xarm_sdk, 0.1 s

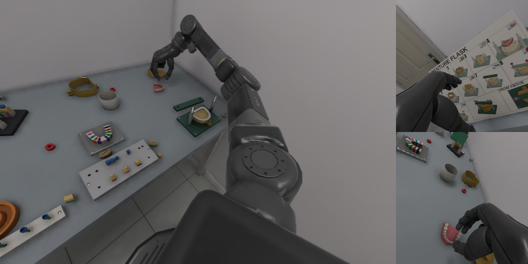R 540 -559 824, 0 0 -100, 70 72 0, 20, tips 15 30 124, 23 64 126, 6 64 125, -10 40 66, -22 39 60. L 398 362 970, 34 0 -94, -94 0 -34, 96, tips 15 12 123, 21 -106 124, 4 -106 125, -13 -107 122, -28 -104 102. Base. Head -60 43. Camera 153 -73 1202, 19 -63 -75, -84 -50 21
right.set_servo_cartesian([540.2, -558.9, 824.3, 179.8, 0.0, 135.8])
right.set_gripper_position(174)
right.move_thumb(15.1, 29.6, 124.4)
right.move_index(23.5, 64.0, 125.6)
right.move_middle(6.2, 64.4, 125.4)
right.move_ring(-9.9, 40.3, 66.1)
right.move_little(-21.6, 38.9, 59.9)
left.set_servo_cartesian([397.9, 361.6, 969.8, -159.9, 0.1, -89.8])
left.set_gripper_position(850)
left.move_thumb(15.0, 12.0, 123.1)
left.move_index(21.1, -105.6, 124.2)
left.move_middle(4.0, -106.2, 125.3)
left.move_ring(-12.6, -106.9, 121.5)
left.move_little(-28.1, -104.4, 102.2)
base.move(0.0, 0.0, 0.0)
head.move(-59.8, 42.9)

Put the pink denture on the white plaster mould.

right.set_servo_cartesian([539.9, -560.0, 823.0, 180.0, 0.0, 135.7])
right.set_gripper_position(173)
right.move_thumb(15.2, 29.4, 124.4)
right.move_index(23.4, 63.5, 125.5)
right.move_middle(6.9, 64.4, 125.4)
right.move_ring(-9.9, 40.6, 66.5)
right.move_little(-21.4, 38.9, 59.9)
left.set_servo_cartesian([398.0, 361.6, 969.6, -160.0, 0.1, -89.8])
base.move(0.0, 0.1, 0.0)
